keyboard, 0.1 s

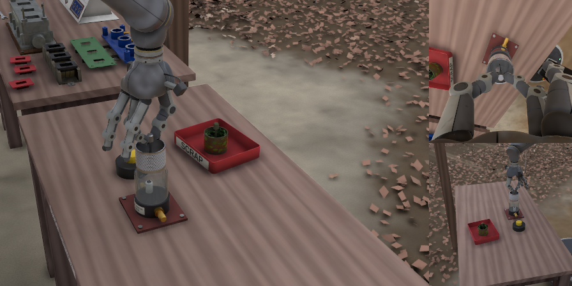R -128 608 1075, -2 100 -1, -68 -2 -73, 9, tips 0 -17 175, 30 94 176, 0 16 177, -30 94 176. Base. Camera 821, 1 50 86, 100 -3 0

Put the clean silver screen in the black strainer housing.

> f3 e3 x9
